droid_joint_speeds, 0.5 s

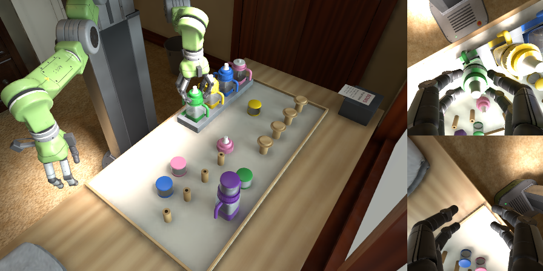R joints 53 -36 84 52 136 124 -59, 294 -486 123, 0 0 -100, -79 62 0, 60, tips 19 -38 147, 18 38 146, -18 38 146, -18 -38 146. L joints -38 -26 61 76 123 143 44, 358 -20 133, 0 0 -100, 46 89 0, 42, tips 19 28 146, 18 -29 146, -18 -27 146, -18 28 146. Torso joints 733. Base. Camera 883 -626 760, -43 54 -72, 78 62 0

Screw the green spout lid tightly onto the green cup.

[0.00, 0.00, 0.00, 0.00, 0.00, 0.00, 0.00, 0.52, 0.000, 0.000, 0.000, 0.000, 0.000, 0.000, 0.000, 0.000, 0.000, 0.000, 0.000, 0.000, 0.00, -0.15, 0.30, -0.26, 0.16, -0.20, -1.78, 0.79, 0.000, 0.000, 0.000, 0.000, 0.000, 0.000, 0.000, 0.000, 0.000, 0.000, 0.000, 0.000, 0.000, 0.000, 0.000, 0.000]
